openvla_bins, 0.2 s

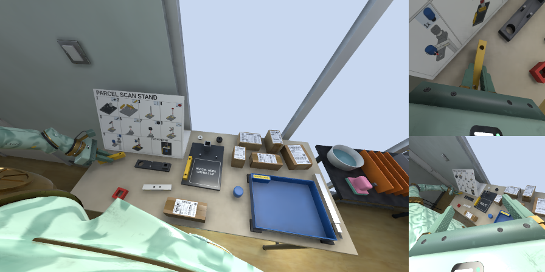R 303 -12 174, -64 -18 75, 77 -21 60, 110. L -445 104 641, 45 42 79, 39 71 -59, 15. Base. Head 22 49. Camera 593, 0 -65 -76

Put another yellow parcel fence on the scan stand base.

128 128 128 128 128 128 255 159 129 115 128 135 136 0 128 128 128 128 128
